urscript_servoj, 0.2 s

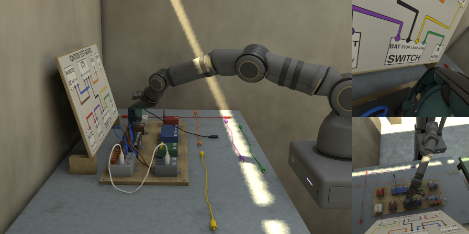R joints 16 68 -22 45 8 31 41, 664 -296 78, 21 10 -97, 51 -86 2, 0, tips 15 31 91, 16 45 92, 5 38 53. Torso joints 521. Base. Camera 501 1036 470, 1 -97 -26, -100 -1 1
servoj([0.2780, 1.1822, -0.3753, 0.7918, 0.1366, 0.5408, 0.7164])
rq_move(255)
set_thumb([0.015, 0.031, 0.091])
set_index([0.016, 0.045, 0.092])
set_middle([0.005, 0.038, 0.053])
set_torso([0.521])
set_base([0.000, 0.000, 0.0000])

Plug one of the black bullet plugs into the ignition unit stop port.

servoj([0.2807, 1.2213, -0.3765, 0.7678, 0.1367, 0.5410, 0.7260])
rq_move(254)
set_thumb([0.019, 0.055, 0.073])
set_index([0.022, 0.022, 0.072])
set_torso([0.520])
set_base([0.000, 0.000, -0.0001])
